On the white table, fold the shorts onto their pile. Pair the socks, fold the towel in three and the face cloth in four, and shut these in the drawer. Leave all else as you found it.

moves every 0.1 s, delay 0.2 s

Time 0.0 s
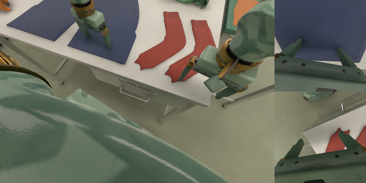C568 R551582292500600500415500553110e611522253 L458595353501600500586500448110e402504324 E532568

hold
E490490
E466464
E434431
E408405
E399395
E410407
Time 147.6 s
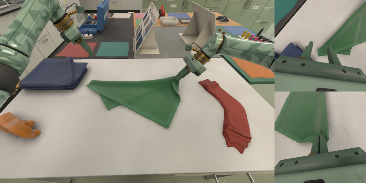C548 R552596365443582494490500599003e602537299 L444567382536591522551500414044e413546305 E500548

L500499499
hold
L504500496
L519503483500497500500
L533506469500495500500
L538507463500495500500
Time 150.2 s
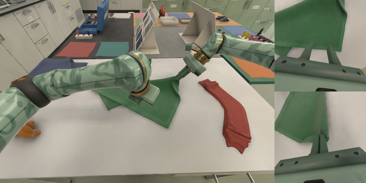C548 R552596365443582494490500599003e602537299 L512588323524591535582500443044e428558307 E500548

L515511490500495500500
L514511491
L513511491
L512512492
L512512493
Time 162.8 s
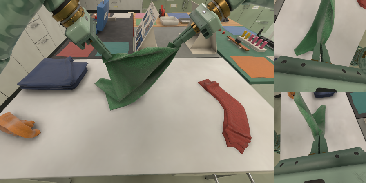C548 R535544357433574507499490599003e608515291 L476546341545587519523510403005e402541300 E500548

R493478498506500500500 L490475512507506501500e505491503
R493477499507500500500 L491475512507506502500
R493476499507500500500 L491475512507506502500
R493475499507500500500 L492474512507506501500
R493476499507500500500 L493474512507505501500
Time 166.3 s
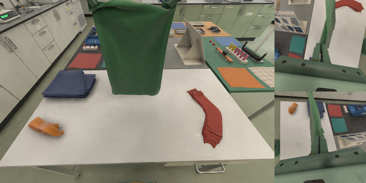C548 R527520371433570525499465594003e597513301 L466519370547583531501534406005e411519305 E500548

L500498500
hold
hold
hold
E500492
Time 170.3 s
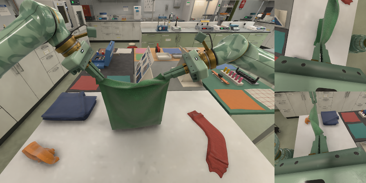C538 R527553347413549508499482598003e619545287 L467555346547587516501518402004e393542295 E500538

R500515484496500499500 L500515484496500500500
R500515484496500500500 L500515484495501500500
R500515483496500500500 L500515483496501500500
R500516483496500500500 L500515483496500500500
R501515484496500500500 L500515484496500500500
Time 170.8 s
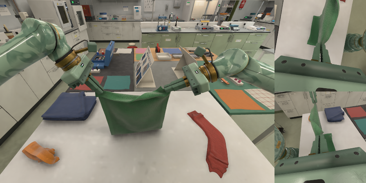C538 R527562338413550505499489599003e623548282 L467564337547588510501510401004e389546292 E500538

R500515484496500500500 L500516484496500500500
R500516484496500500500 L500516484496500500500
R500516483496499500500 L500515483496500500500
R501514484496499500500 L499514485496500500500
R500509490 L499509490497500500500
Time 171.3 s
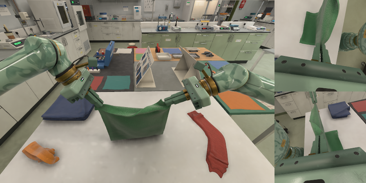C538 R527572329413550501499497600003e626551277 L467574328547588503501503400004e385551287 E500538

hold
R500500500
hold
hold
hold
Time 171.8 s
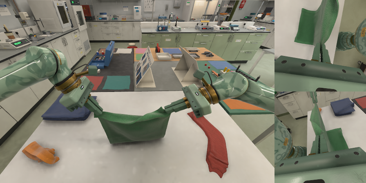C538 R527575325413550499498500600003e627552275 L467577324547588500501500400004e384552286 E500538

R500500500
hold
hold
hold
hold
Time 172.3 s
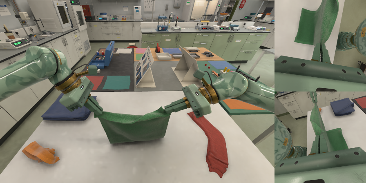C538 R527576325413550499498500600003e627552276 L467577324547588500501500400004e384552286 E500538

E500505
E500525
E500549
E500565
E500560
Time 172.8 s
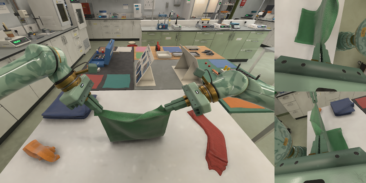C541 R527575326413550499498500600003e627551276 L467576325547588500501500400004e384551287 E500541

hold
hold
hold
hold
hold
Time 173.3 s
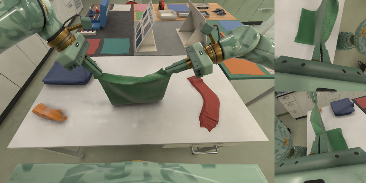C555 R527571329413550498498500600003e627548279 L467573328547588500501500400004e384547290 E500555

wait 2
R500489509501500500500 L500489509501500500500
R500479518503500500500 L500479518503500500500
R499475521504500500500 L500475521504500500500
R499475521504501500500 L500476521504500500500
R500475520504501500500 L500476520504500500500
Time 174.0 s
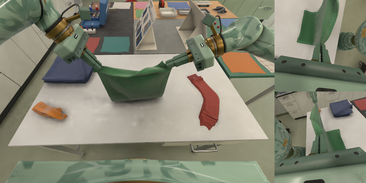C555 R527565334413550500498497600003e625546283 L467567333547588503501502400004e386544293 E500555

R500476520504500500500 L500476520504500500500
R500476521504500500500 L500476521504500500500
R500476522504500500500 L500476522504500500500
R500476521504500500500 L500476522504500500500
R500476521504500500500 L500476521505500500500
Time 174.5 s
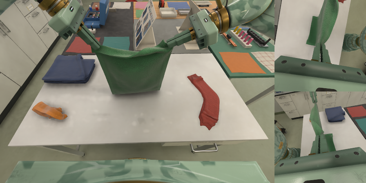C555 R527552346413550504498490599003e619541290 L467554345547588509501509400004e392537298 E500555

R500477522504501500500 L500477521505499500500
R499477521504501500500 L500477521504499500500
R499477521504500500500 L500477522504500500500
R500478522504500500500 L500477522505500500500
R500478522504501500500 L500478522505500500500
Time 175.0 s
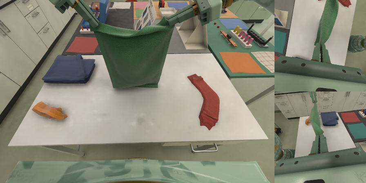C555 R527541357413549507499484599003e614536296 L467543356547587514501516401004e398531302 E500555

R500478522504501500500 L500478522504500500500
R500478522504500500500 L500478522504499500500
R500478522504500500500 L500478522505499500500
R500478522504501500500 L499478522505500500500
R500478523505501500500 L500478522504500500500
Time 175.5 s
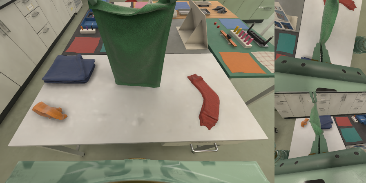C555 R527529369413549510498477597003e604529303 L467531368547586520501522403004e408523307 E500555

R500478523505500500500 L500478522504499501500
R500480521504500500500 L500480521505499501500
R499488513 L500487513
hold
hold
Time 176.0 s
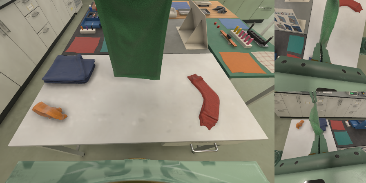C555 R527516382413547514498470595003e587518309 L466519381546585527501530404004e423512309 E500555

R501499499
hold
hold
hold
hold
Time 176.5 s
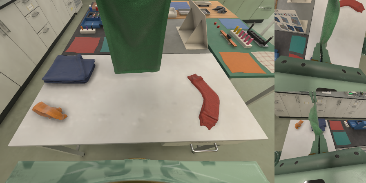C555 R527516382413548514499469595003e587518309 L466518381546584527501530405004e423512309 E500555

hold
hold
hold
hold
hold
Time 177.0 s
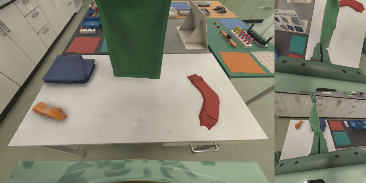C555 R527516382413547514499469595003e587518309 L466518381546584527501530405004e423512309 E500555

hold
hold
hold
hold
hold
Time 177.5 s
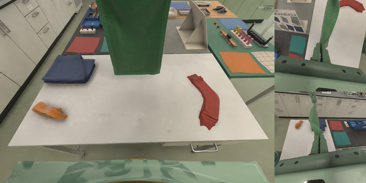C555 R527516382413547514499469595003e587518309 L466518381546584527501530405004e423512309 E500555

hold
hold
hold
hold
hold
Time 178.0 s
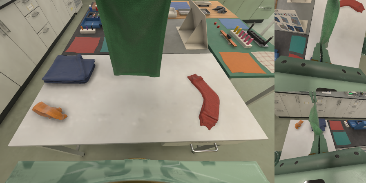C555 R527516382413547514499469595003e587518309 L466518381546584527501530405004e423512309 E500555

hold
R500506499 L500506499
R500514498499500500500 L500513498499500500500
R500516497 L500516497
R500515496499500500500 L500515496498500499500
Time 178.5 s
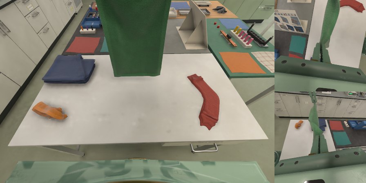C555 R527517382413548514499469595003e588519309 L466519381546584527501530405004e422513309 E500555

R501512495499500500500 L499513495
R500511494498500500500 L500510494499501500500
R500509492498500500500 L500509492498500500500
R500508489498500500500 L500508490498500500500
R500506485498500500500 L500507486498500500500
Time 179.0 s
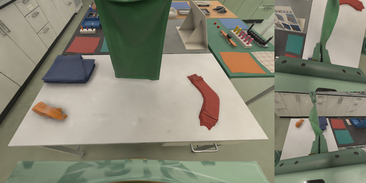C555 R527526380413548513499473596003e594526308 L467528379547585524501527404004e416520309 E500555

R500506482498499500500 L500505482498500500500
R500505479498499500500e519504489 L500505479497500500500
R500505478498500500500 L500506478497501500500
R501505478497500500500 L500506478497501500500
R501505478 L500505478497500500500
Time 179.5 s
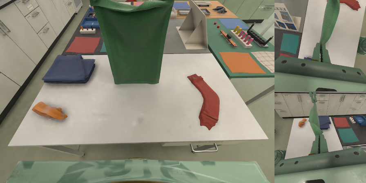C555 R527529373413549511499476597003e601528304 L466531372546586522502524403004e410523308 E500555

R500506478498500500500 L500506478
R500507478497500500500 L500506478498500500500
R500506478497499500500 L500506478497500500500
R500506477498499500500 L500506477497501500500
R500506477498500500500 L500507477497501500500
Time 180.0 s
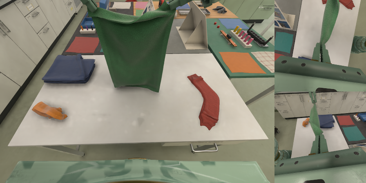C555 R527533360413549509499481598003e612532297 L467535359546587518501519402004e400527303 E500555

R501507477497500500500 L500507477497500500500
R501508478497499500500 L500508478497500500500
R500509479498499500500 L500509480497500500500
R500510481497500500500 L500510482497500500500e492509495
R500512483497500500500 L500511483497500499500
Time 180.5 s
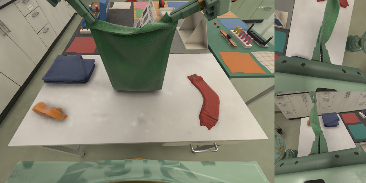C555 R527538348413549506499485599003e619535291 L467540347546588514501515401004e394529299 E500555

R500513484497500500500 L500513484496500500500
R500514484497500500500 L500514484496501500500
R500516484496499500500 L500516484497501500500
R500516485496499500500 L500516485497500500500
R500517485497500500500 L500516485497500500500
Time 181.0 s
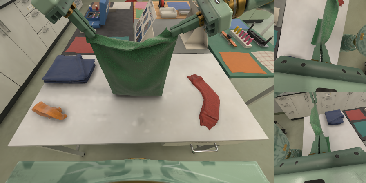C555 R527545339413550504499490600003e623539286 L467547338547588508501509400004e389534296 E500555

R500517485498500500500 L500517485497500500500
R501518485498500500500 L500518484497500500500
R501519485497500500500 L500518485497500500500
R500519485497500500500 L500519485
R500519485497500500500 L500520485498500500500
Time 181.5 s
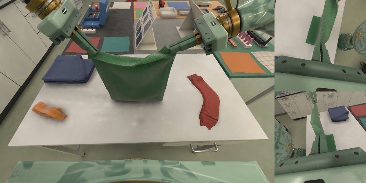C555 R527555331413550501499495600003e627543281 L467557330547588504501504400004e385539292 E500555

R500520485 L500520485497500500500
R500520486498499500500 L500519486497500500500
R500512492e503501495 L499512491
R500504497e501497499
L500500500
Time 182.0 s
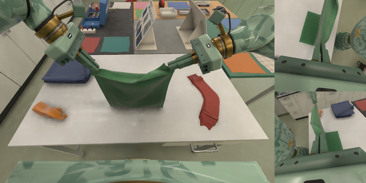C555 R527566324413550499498500600003e629546277 L467567323547588501502500400004e382544288 E500555

hold
hold
hold
hold
hold
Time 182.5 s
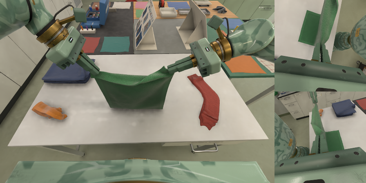C555 R527566324413550499498500600003e629545276 L467568322547588501501500400004e382544289 E500555

hold
hold
hold
hold
hold
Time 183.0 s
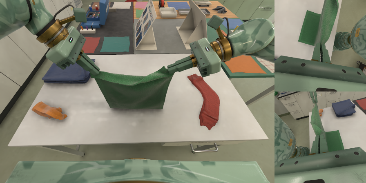C555 R527566324413550499498500600003e629545277 L467568322547588501501500400004e382544289 E500555

hold
hold
hold
hold
hold
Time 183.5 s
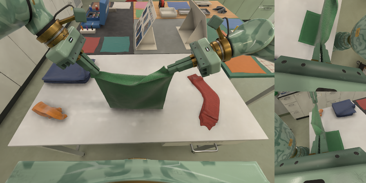C555 R527566324413550499498500600003e629545277 L467568322547588501501500400004e382544289 E500555

hold
hold
hold
R500507493500503500500 L500502500499502500500
R499514488500505500500 L500505500499505500500
R499517488500505500500 L500507500500505500500
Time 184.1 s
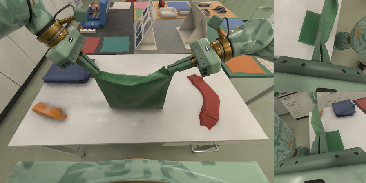C555 R527567323413550500500500600003e630545275 L467568323547588500500499400004e383545289 E500555

R500517493499504500500 L500508501500504500500
R500517498 L500510504500503500500
R500516503500501500500 L500511507
R501516508 L501512509
R501517512 L501514511
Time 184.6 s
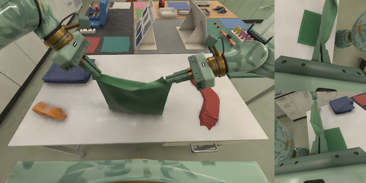C555 R527576320413550505506500600003e631547272 L467573324547588496494499400004e384547289 E500555

R501517514 L501515515
R501516517 L501516517
R501515519 L501517518
R501515520 L501518519
R502516520 L501518519
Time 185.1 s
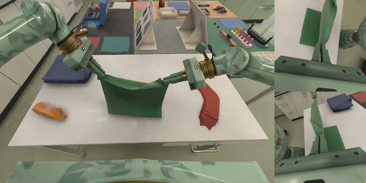C555 R527585328413549505506500600003e629552275 L468581332547588496494499400004e386552291 E500555

R502516520 L501518519
R502515519 L501517518
R501516518 L501516517
R501516517501501499500 L501516517501500500500
R502515516 L501515516502500500500
